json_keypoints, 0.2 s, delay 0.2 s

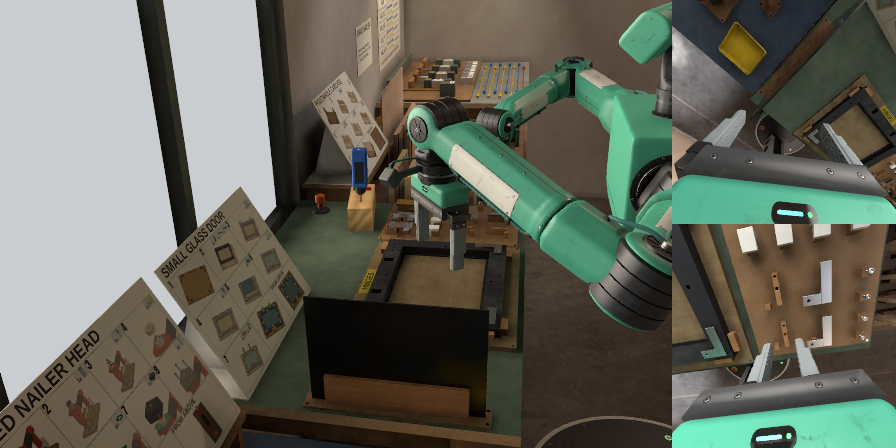R 407 -318 97, 0 1 -100, 1 -100 -1, 34. L 462 420 308, -1 0 -100, 56 -83 0, 110. Base. Camera 342 1461 821, 25 -88 -41, -97 -25 -6
{"right": {"points": [406.6, -318.9, 217.0, 406.7, -291.1, 97.2, 407.2, -344.9, 96.8]}, "left": {"points": [462.9, 420.5, 428.3, 498.1, 366.1, 308.2, 425.8, 474.2, 308.4]}, "base": [0.0, 0.0, 0.000]}

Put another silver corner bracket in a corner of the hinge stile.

{"right": {"points": [400.0, -393.2, 212.4, 401.0, -366.8, 92.3, 401.0, -420.6, 92.5]}, "left": {"points": [462.8, 420.2, 428.4, 498.1, 365.8, 308.3, 425.8, 473.9, 308.5]}, "base": [-0.2, 0.0, 0.000]}
